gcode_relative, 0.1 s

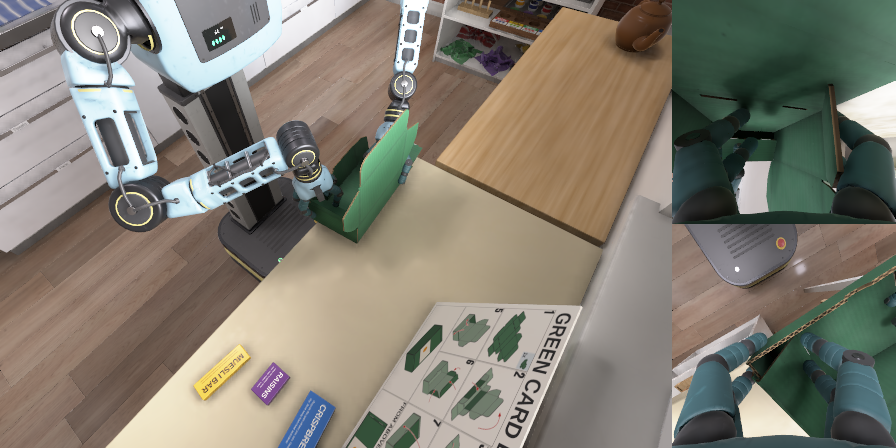R 372 -73 789, 0 16 -99, 45 88 14, 34, tips 19 -25 131, 19 25 131, -19 30 134, -19 -30 133. L 440 102 768, 30 -70 -65, 92 40 -1, 75, tips 19 49 131, 19 -43 130, -19 -38 131, -19 45 131. Base. Camera 718 -396 1443, -36 39 -85, 78 62 -5

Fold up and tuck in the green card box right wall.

T1 G91 G1 X2.6 Y0.7 Z1.6 A0.7 B0.0 C0.8 S34.5
T1 M100 (middle) 0.0 -2.0 -1.4
T1 M100 (ring) 0.0 1.0 0.0
T2 G91 G1 X0.0 Y0.0 Z0.0 A0.0 B0.0 C0.0 S72.1
T2 M100 (middle) 0.0 -1.4 0.0
